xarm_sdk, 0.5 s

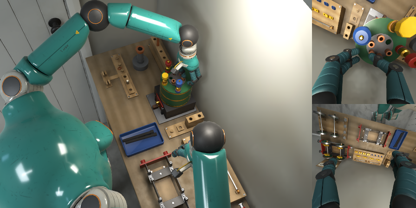R 294 -303 405, 1 -1 -100, 0 100 -1, 126, tips 0 -75 146, 12 74 147, -12 74 147. L 567 27 226, 6 -8 -99, -12 99 -9, 19, tips 0 19 145, 12 -18 146, -12 -18 147. Base. Camera 30 -445 1277, 31 38 -87, 80 -61 2
right.set_servo_cartesian([294.0, -302.7, 404.7, -179.7, 0.4, -180.0])
right.set_gripper_position(850)
right.move_thumb(0.0, -74.9, 145.6)
right.move_index(11.5, 73.7, 146.7)
right.move_middle(-11.5, 73.7, 146.7)
left.set_servo_cartesian([567.5, 26.8, 226.1, -174.8, 2.7, -172.9])
left.set_gripper_position(130)
left.move_thumb(0.0, 18.9, 145.3)
left.move_index(11.5, -17.5, 146.3)
left.move_middle(-11.5, -17.5, 146.9)
base.move(0.0, 0.0, 0.0)

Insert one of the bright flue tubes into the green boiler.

right.set_servo_cartesian([294.5, -302.4, 404.8, -179.7, 0.4, -180.0])
right.move_index(11.5, 73.6, 146.8)
right.move_middle(-11.5, 73.6, 146.8)
left.set_servo_cartesian([566.3, 27.0, 242.5, -174.8, 2.1, -172.9])
left.set_gripper_position(182)
left.move_thumb(0.0, 26.0, 148.3)
left.move_index(11.5, -17.6, 146.2)
left.move_middle(-11.5, -17.7, 146.8)
